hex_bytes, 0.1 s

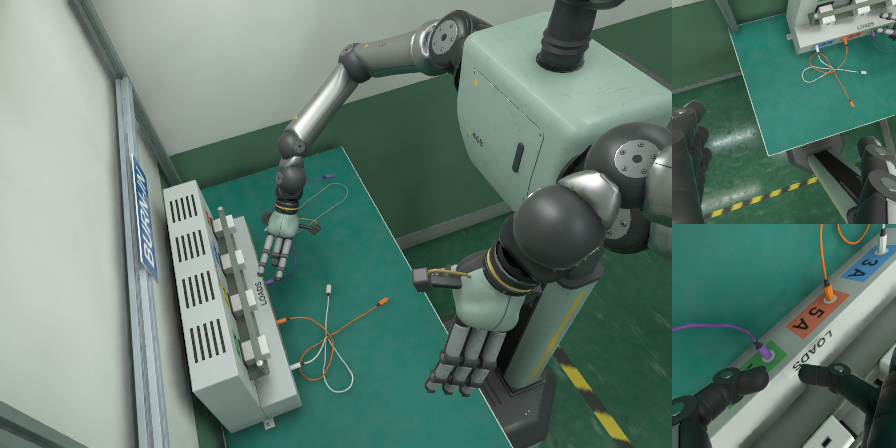R -251 992 709, -26 81 -52, -5 -55 -83, 23, tips 0 -21 128, 23 96 135, 0 19 130, -23 98 133. L 87 564 284, -36 93 6, 3 -5 100, 126, tips 0 76 145, 23 -74 147, 0 -74 147, -23 -74 147. Base. Camera 1110, -7 76 64, 100 10 0

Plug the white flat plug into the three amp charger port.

86A8297A18C9753912D2F8008008008008127EB8008008008008008008037FB803800800800000800800800800800800800800800800800800800800800
